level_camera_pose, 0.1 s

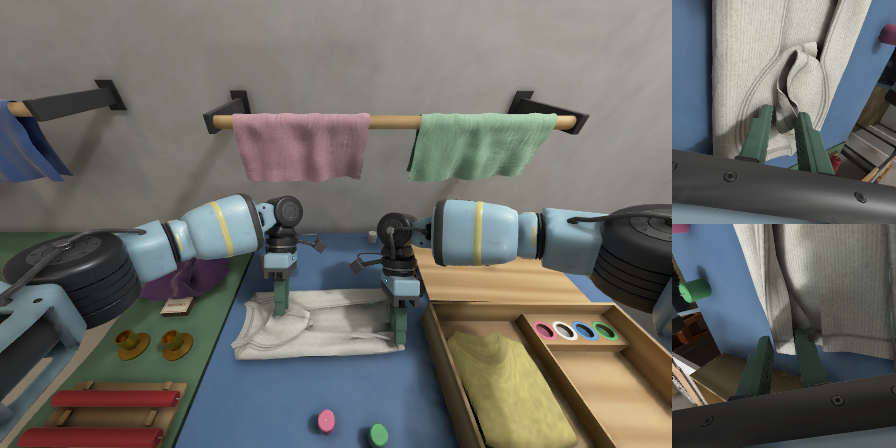R 124 451 222, -1 80 -60, 0 60 80, 23. L -120 448 280, 0 78 -62, 0 -62 -78, 24. Base. Head 0 38. Camera 481, 0 61 79, 100 0 0
R531613305499580440500560580023 L470612320500578438500438422024 B500500500 E500500

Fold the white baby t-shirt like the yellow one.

R531613307498582442500558582023 L470612321500582443500443418024
